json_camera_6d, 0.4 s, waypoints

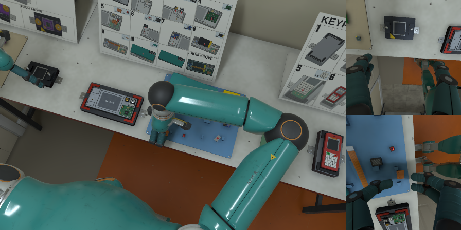R -28 51 947, -1 42 91, -38 84 -39, 34, tips 0 -29 129, 12 22 131, -12 22 131. L -464 -111 895, 2 32 95, 96 26 -11, 126, tips 0 75 145, 12 -74 147, -12 -74 147. Base. Camera 1794, -1 -33 -94
{"right": {"position": [-0.028, 0.051, 0.947], "rotation": [0.926, 0.348, -0.147, -0.377, 0.838, -0.394], "gripper": 0.034, "thumb": [0.000, -0.029, 0.129], "index": [0.012, 0.022, 0.131], "middle": [-0.012, 0.022, 0.131]}, "left": {"position": [-0.464, -0.111, 0.895], "rotation": [0.287, -0.908, 0.304, 0.958, 0.265, -0.112], "gripper": 0.126, "thumb": [0.000, 0.075, 0.145], "index": [0.012, -0.074, 0.147], "middle": [-0.012, -0.074, 0.147]}, "base": [0.000, 0.000, 0.000]}

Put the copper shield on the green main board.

{"right": {"position": [-0.025, 0.049, 0.958], "rotation": [0.929, 0.343, -0.141, -0.371, 0.876, -0.308], "gripper": 0.023, "thumb": [0.000, -0.021, 0.130], "index": [0.012, 0.018, 0.131], "middle": [-0.012, 0.018, 0.131]}, "left": {"position": [-0.464, -0.111, 0.895], "rotation": [0.287, -0.908, 0.304, 0.958, 0.265, -0.112], "gripper": 0.126, "thumb": [0.000, 0.075, 0.145], "index": [0.012, -0.074, 0.147], "middle": [-0.012, -0.074, 0.147]}, "base": [0.000, 0.000, 0.000]}
